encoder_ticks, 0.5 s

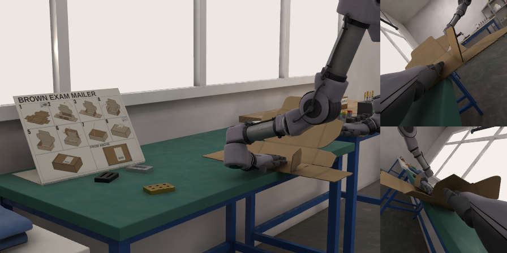R joints -30 35 104 112 -39 -94, 310 -254 833, 35 42 -84, 54 64 54, 28, tips 55 104 74, 30 141 99, 5 153 102, -20 141 102, -44 122 85. L joints 15 0 58 69 -82 -106, 415 58 760, 1 -50 -87, -2 87 -50, 28, tips 55 -104 74, 30 -142 98, 5 -151 104, -20 -145 98, -44 -122 85. Torso joints 556. Base. Camera -468 1494 1221, 65 -75 -16, -76 -66 0
1712,2450,3227,3326,1602,975,28,55,104,74,30,141,99,5,153,102,-20,141,102,-44,122,85,2214,2051,2708,2828,1113,847,28,55,-104,74,30,-142,98,5,-151,104,-20,-145,98,-44,-122,85,556,0,0,2048

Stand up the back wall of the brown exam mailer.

1912,2266,3189,3006,1302,1121,31,55,104,74,30,145,94,5,153,102,-20,145,97,-44,122,85,2210,2049,2705,2802,1121,844,12,55,-105,74,28,-128,112,5,-146,109,-20,-144,98,-44,-120,87,555,0,0,2048
